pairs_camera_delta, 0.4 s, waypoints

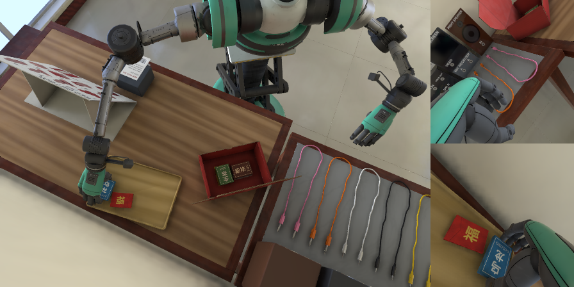R -394 160 922, -13 29 95, -30 90 -32, 67, tips 16 6 124, 21 88 125, 4 89 125, -13 84 122, -28 84 109. L 520 -35 949, -3 45 89, 68 -65 34, 35, tips 15 -22 124, 21 -72 125, 4 -72 125, -12 -72 121, -27 -74 109. Base. Camera 975, 3 -33 -94

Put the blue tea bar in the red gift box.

R: position x=+150 y=-30 z=-49 rotation rx=+0.3 ry=-1.4 rz=-5.5 grip=-15 thumb thumb_x=+1 thumb_y=+18 thumb_z=-1 index index_x=+0 index_y=-12 index_z=+0 middle middle_x=+0 middle_y=-6 middle_z=-1 ring ring_x=+0 ring_y=-1 ring_z=+0 little little_x=+0 little_y=+0 little_z=+1 | L: position x=+1 y=+0 z=+0 grip=-1 thumb thumb_x=+1 thumb_y=+0 thumb_z=+1 index index_x=+1 index_y=+0 index_z=+0 middle middle_x=+0 middle_y=+1 middle_z=+0 ring ring_x=+0 ring_y=+0 ring_z=+1 little little_x=+0 little_y=+0 little_z=+0 | base forward=+0 left=+0 turn_left=+0.0
